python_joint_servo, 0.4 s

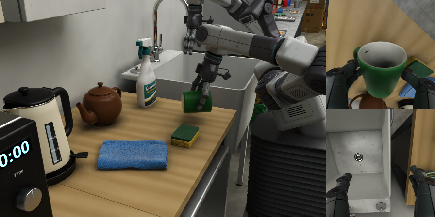R joints 157 14 -82 94 129 -102 -4, 544 42 191, 0 0 -100, 0 100 0, 126, tips 0 -75 146, 12 74 147, -12 74 147. L joints 76 131 -19 137 -60 82 145, 413 370 78, 26 15 -95, -50 86 0, 69, tips 0 45 145, 12 -40 146, -12 -41 146. Torso joints 25. Camera 96 1353 501, 38 -83 -40, -91 -41 0
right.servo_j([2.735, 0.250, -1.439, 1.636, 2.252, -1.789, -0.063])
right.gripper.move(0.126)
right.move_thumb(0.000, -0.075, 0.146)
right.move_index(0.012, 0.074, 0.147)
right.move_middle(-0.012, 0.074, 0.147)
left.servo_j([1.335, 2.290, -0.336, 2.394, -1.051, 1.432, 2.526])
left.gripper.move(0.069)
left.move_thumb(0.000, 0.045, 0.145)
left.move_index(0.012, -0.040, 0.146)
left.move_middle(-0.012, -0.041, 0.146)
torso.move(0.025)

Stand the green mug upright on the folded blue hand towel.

left.servo_j([1.315, 2.298, -0.269, 2.333, -1.004, 1.483, 2.497])
left.gripper.move(0.054)
left.move_thumb(0.000, 0.008, 0.136)
left.move_index(0.012, -0.009, 0.139)
left.move_middle(-0.012, -0.010, 0.140)
